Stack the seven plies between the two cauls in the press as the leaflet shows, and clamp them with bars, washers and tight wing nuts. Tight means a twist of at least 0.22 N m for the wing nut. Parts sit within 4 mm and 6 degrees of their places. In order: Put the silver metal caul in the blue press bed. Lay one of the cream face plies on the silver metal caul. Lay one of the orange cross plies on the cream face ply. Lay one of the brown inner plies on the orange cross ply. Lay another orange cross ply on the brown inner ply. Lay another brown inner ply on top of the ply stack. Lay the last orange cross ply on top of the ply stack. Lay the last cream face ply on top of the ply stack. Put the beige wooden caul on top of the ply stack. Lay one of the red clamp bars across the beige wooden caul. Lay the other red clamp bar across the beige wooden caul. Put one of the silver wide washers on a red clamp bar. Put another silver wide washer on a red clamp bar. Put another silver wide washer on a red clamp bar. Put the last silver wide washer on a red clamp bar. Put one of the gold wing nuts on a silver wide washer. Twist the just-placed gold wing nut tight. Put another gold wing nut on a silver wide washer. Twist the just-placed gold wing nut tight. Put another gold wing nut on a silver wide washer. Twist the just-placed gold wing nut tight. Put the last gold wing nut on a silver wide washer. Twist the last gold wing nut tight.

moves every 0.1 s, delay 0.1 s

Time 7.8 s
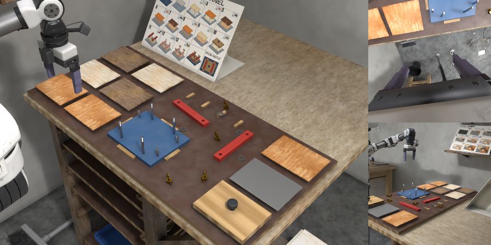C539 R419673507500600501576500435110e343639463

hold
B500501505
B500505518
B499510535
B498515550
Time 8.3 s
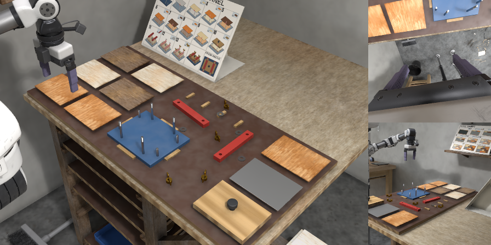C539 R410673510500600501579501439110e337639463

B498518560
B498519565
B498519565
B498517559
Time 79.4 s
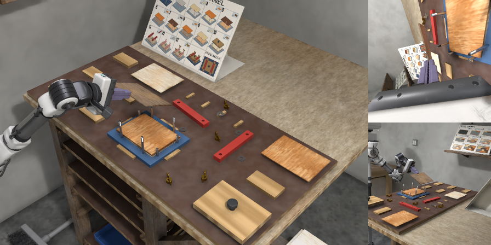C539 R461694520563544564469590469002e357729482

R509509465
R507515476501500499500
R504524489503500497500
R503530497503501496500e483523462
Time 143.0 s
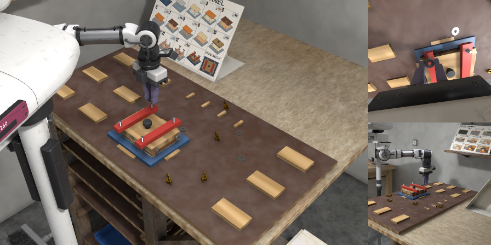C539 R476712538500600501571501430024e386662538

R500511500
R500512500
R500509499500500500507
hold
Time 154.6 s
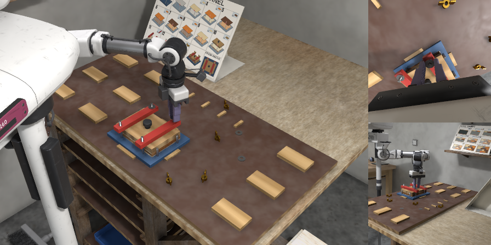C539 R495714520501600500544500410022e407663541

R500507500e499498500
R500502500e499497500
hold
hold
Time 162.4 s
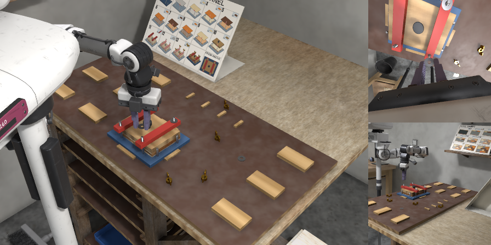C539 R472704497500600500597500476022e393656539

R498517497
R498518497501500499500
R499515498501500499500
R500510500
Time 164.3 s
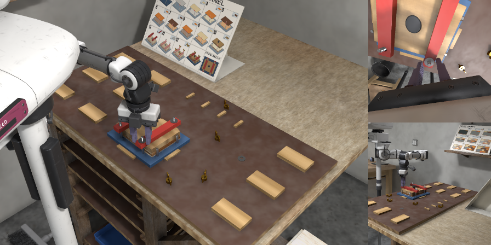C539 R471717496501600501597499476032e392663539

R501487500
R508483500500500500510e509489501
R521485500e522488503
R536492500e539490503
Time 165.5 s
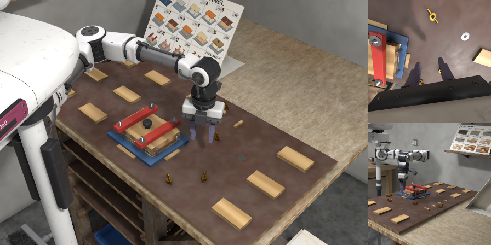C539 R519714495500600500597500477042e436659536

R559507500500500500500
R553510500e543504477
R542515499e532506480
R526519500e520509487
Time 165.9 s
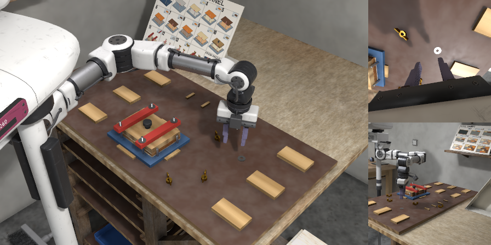C539 R544718495499600500597501477042e459661525

R511521500e507512495
R503516501e501507499
R500509501
hold
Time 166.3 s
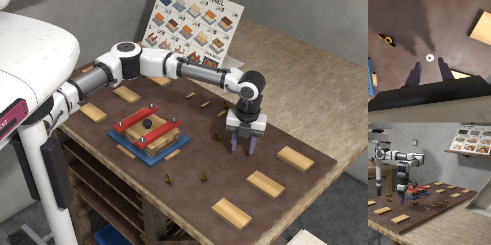C539 R547725495500600500597500476042e462665523

hold
hold
R500505500500500500492
R500510499
R500515499
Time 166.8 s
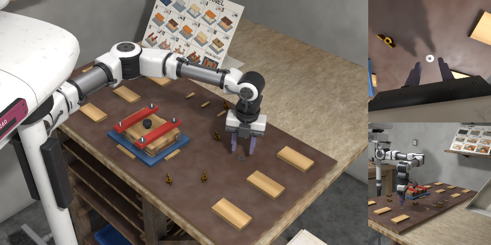C539 R547726495500600500597500476042e462666523

R500516499
R500514500
R500511500
R500506500
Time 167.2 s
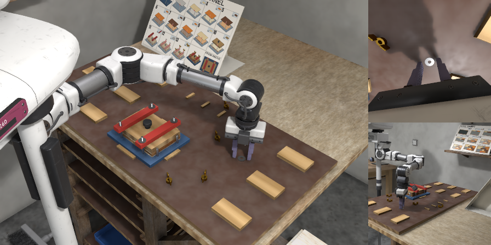C539 R547731495500600500597500476034e462669523

hold
hold
R500501500500500500485
hold
hold
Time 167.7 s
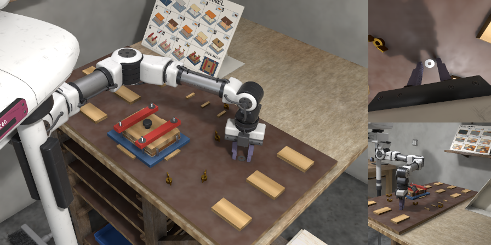C539 R547733495500600500597500477034e462669523

hold
hold
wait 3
R499493500
R500483500e501489502
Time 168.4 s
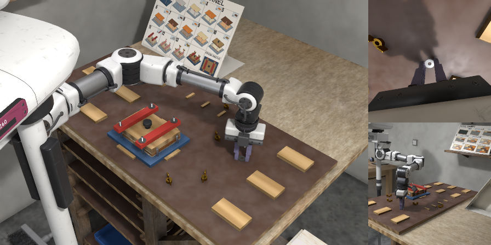C539 R547733495500600500597500477022e462669523

R501466500e500481501
R500453501e500474500
R495446502e496472502
R488447503e490474505
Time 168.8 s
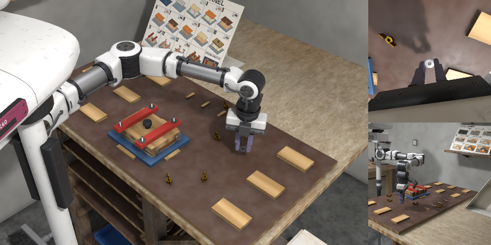C539 R547717495500600500597500476022e461659524

R474456506e479479512
R461467509e466484519
R451482512e457493523
R446493512e451497523
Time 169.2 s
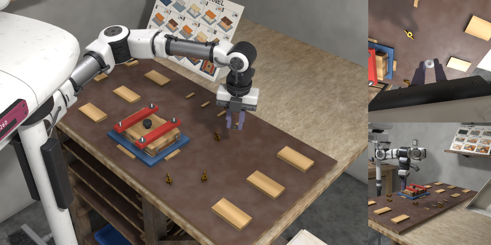C539 R537701497500600501597500476022e453653528

R444500512e448500521
R443500512499500501500e446502518
R443500512e445505515
R444501513e445504511
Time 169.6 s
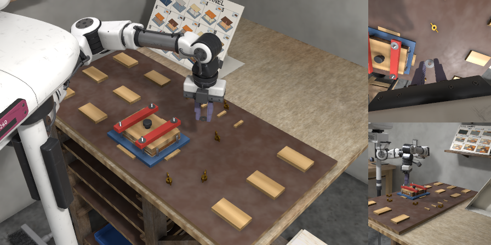C539 R511699503500600501597500476022e425653538

R444501513e444504507
R444501512e441505504
R444500512e440507500
R444500513e437508496
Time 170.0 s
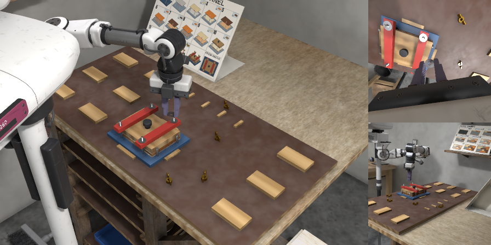C539 R490700507500600501597500476022e407654540

R444501513e436507491
R444500512499500500500e434491482
R448502511e438490478
R455503510
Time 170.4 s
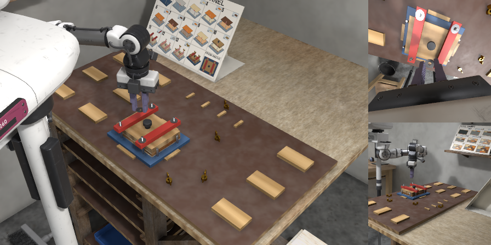C539 R467700513500600500597500476022e381655536

R471508506
R487513503
R496510501
hold
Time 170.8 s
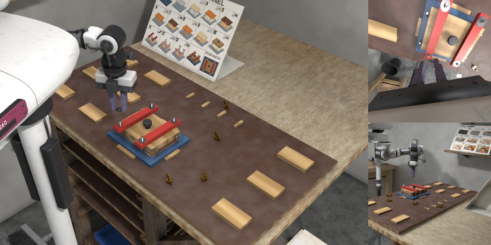C539 R454703515500600500597500476022e365657529

hold
hold
R500506500
R500513500501500500500
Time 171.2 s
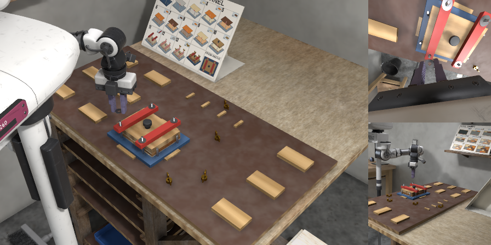C539 R453704515500600500597500476022e365658529

R500518500
R500519500501500500500
R500516499
R500510499
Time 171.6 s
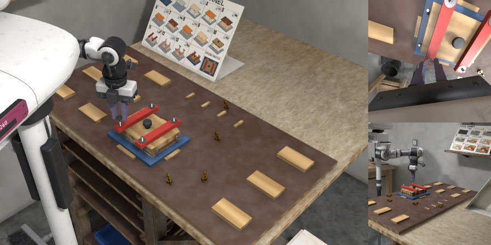C539 R453711515500600501597500476022e365661530

R500507500
R500507500
R500509500
R500511500
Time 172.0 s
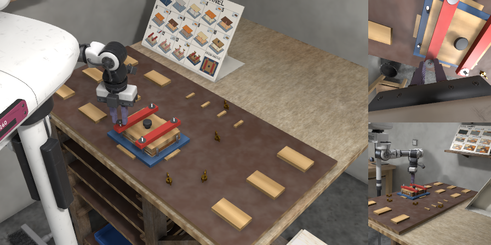C539 R453715515500600501597500476022e365663530

R500507500
hold
hold
R500500500500500500510
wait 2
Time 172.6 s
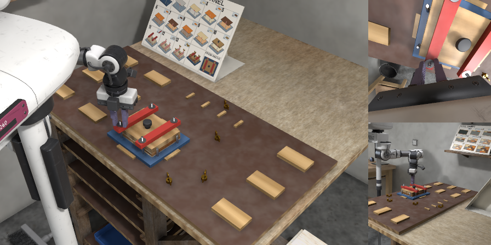C539 R453717515500600501597500476022e364664529

hold
hold
hold
R500496500
R500489500
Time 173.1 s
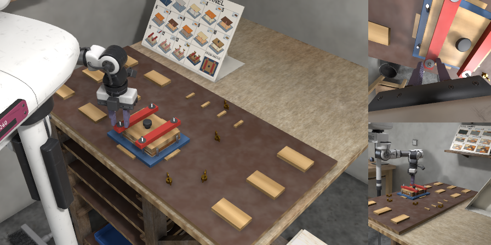C539 R453717515500600501597500476032e364664529

R505480495500499500506e507486504
R514473485500497500500e519479509
R523475474500494500500
R530485465500492500500
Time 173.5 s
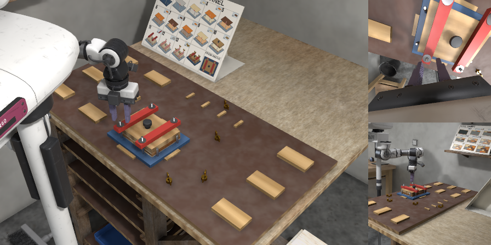C539 R457708511500600501598500479032e372657533

R535493460499491500500
R536498458499490500500
R536500458499490500500e563484509
R536500458500490500500
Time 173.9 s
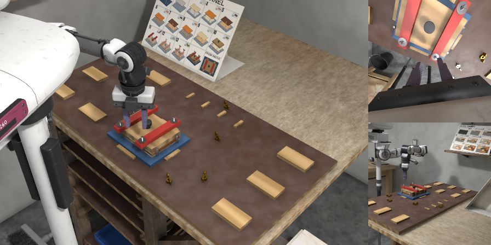C539 R470705497500600501600500491038e390653538

R536503458500491500500
R535507460499491500500
R530513466499492500500
R522518475500494499500
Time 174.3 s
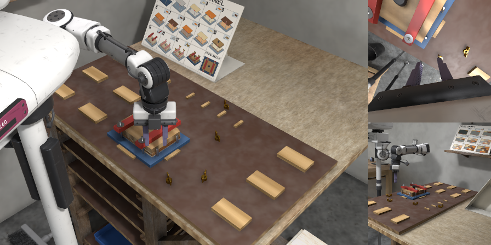C539 R485706479499600501600501505038e418647539

R514523484500497499500
R508527491e515510498
R504527495499499500500e509510499
R501523498
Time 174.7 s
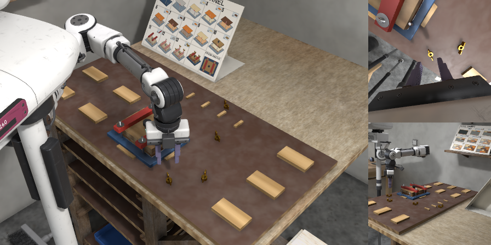C539 R492716471500600500599500511038e431650537

R500515499
R499507500
hold
R500500500
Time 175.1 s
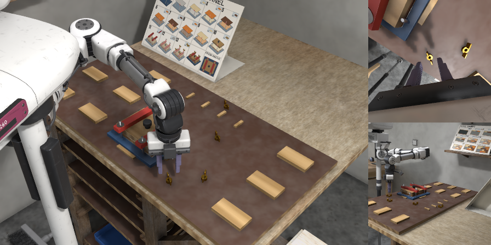C539 R492723471500600500599501511038e432654537

hold
hold
R500506500500500500492
R501513500
R501517500
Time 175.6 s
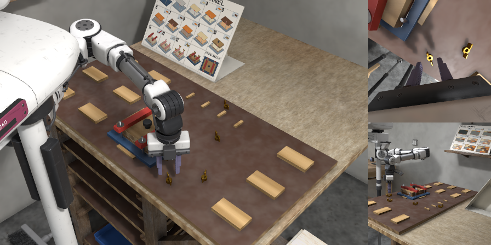C539 R492724471500600500599500511038e432654537

R500518500
R500516500
R500514500
R499508500
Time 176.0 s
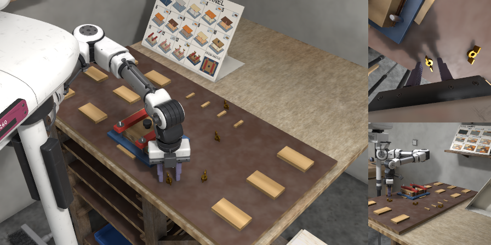C539 R493732471499600500599501511036e433659537

hold
hold
R500500500500500500470
hold
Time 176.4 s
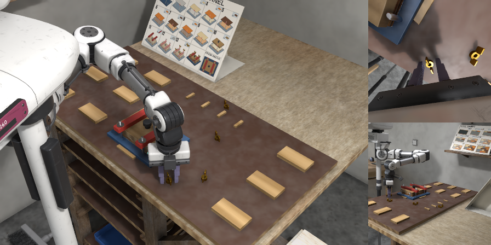C539 R492733471500600500599500511023e433659537

hold
hold
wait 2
R500492500e499492500
R501482500
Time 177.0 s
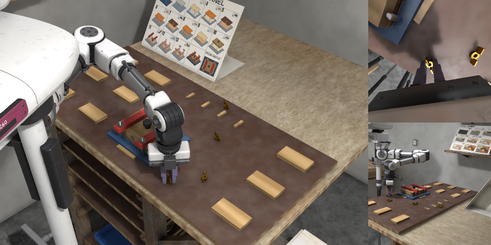C539 R492733471500600500599501511017e433659537

R501467500
R500455501
R497448504500502500500e489474499
R493448509500505500500e482475500
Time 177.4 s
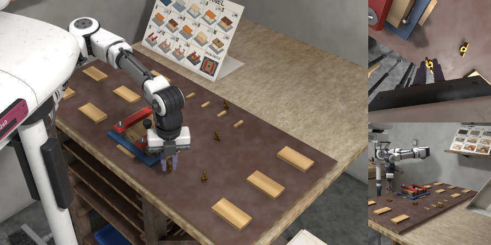C539 R492714471500600500599500510017e430650537

R485455519500511500500e469483503
R477466530500516500500
R470481539500520500500
R468492543500522500500
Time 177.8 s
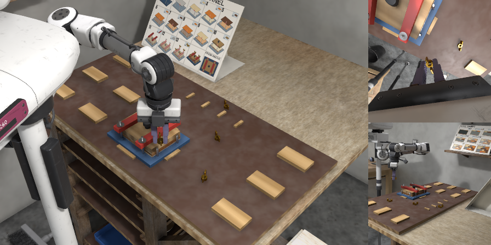C539 R483700482501600500599499489017e412647539

R469500540500522501500
R473504534500519501500
R483509522500512500500
R492512511501506500500
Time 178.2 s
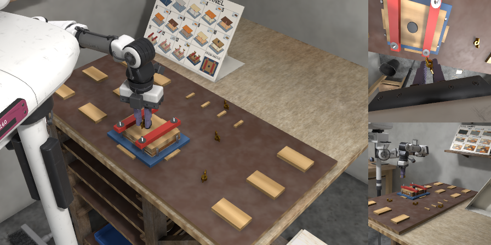C539 R472701496500600499593499464017e393655539

R498509503
hold
hold
hold
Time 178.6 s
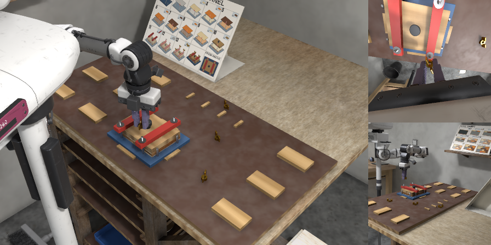C539 R472703497500600501593500462017e393656539

R500506500
R500513500
R500518499500500499500e497506500
R500520499
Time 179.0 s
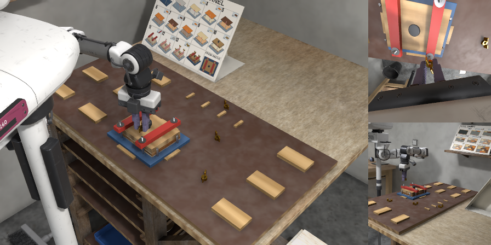C539 R472708497500600500593500462017e392658539

R500516499
R500512500
R500510500
R500509500
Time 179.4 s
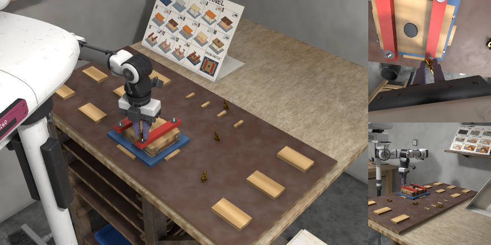C539 R472714497501600501593499462017e392661539

hold
R500502500
hold
hold
R500502500500500500524
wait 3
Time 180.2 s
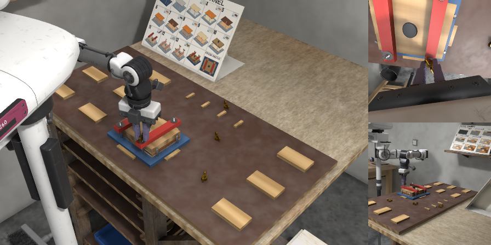C539 R472715497501600501593500462017e392662539

hold
hold
hold
hold
R495500496500499500500
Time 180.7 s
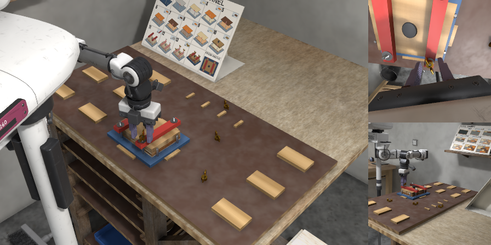C539 R472715497501600501593500462041e392662539

R486500488500497500500
R479499487499495501500
R477499494499495501500
R480500505499495501500
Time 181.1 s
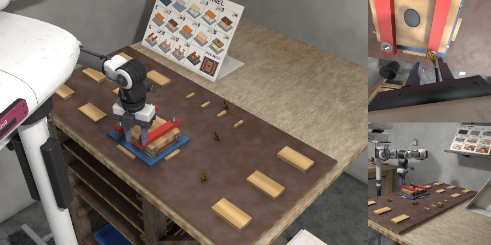C539 R466715493500600500594500467041e386662538

R485501514499495501500
R493500522500494501500
R502500526500494501500
R511500523500495500500
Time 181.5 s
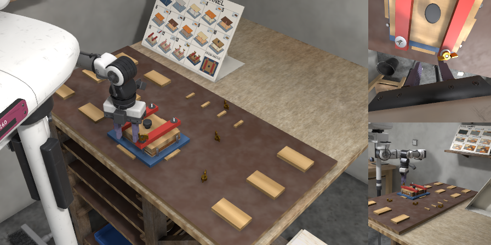C539 R461715499499600499597501474041e378663536

R518500516500495500500
R521500504501495500500e522494507
R520500492501495500500e526494507
R515500482500495500500e524496506
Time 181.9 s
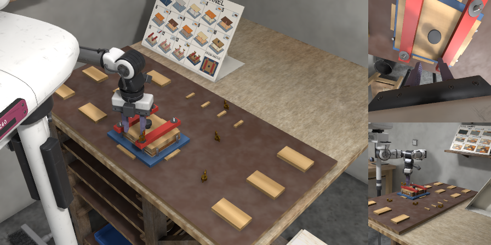C539 R467715505499600499598501480040e383662537

R507500475500495500500e521496504
R497500473500495500500
R488500474500495500500
R482500483500495500500
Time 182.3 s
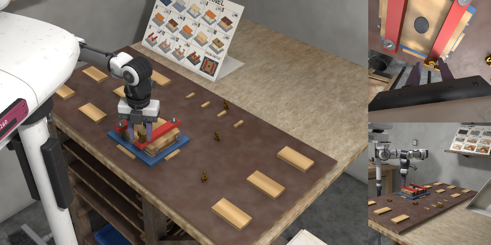C539 R469715494499600500599501489041e392660539

R479500495499495500500
R481500507499495500500
R484500517500495500500
R493500523500495500500
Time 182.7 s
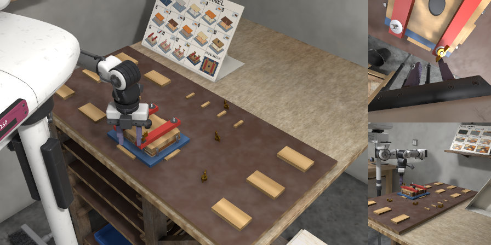C539 R462715493499600500600501496041e382661537

R502500526500494500500
R511500523500494501500
R518500514500495501500
R521500501500495500500
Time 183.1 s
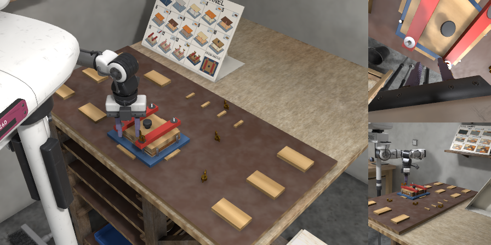C539 R462715502499600499600501503041e379662536

R520500490501495500500e527493507
R514500480501495500500
R507500473500495500500
R498500472499495499500
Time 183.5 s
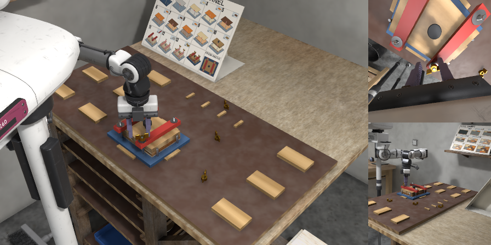C539 R470715499499600500599501510041e390660539

R489500476500495499500
R483500486500495500500
R479500497499495501500
R480500509499495500500
